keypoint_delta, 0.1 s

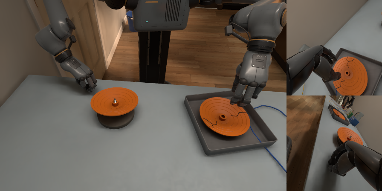R -234 493 521, 0 100 1, 85 1 -52, 22, tips 17 28 123, 25 67 125, 6 65 124, -13 40 58. L 290 379 361, 0 100 -1, 29 1 96, 40, tips 17 -18 124, 26 -75 124, 6 -75 124, -13 -41 67. Base. Camera 517, 0 73 69, 100 0 0

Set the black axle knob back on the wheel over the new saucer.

R500480501513501490487500505t502509498i499493499m500497499r500501499 L500500500501500504499500496t500500500i500500500m500500500r500500499
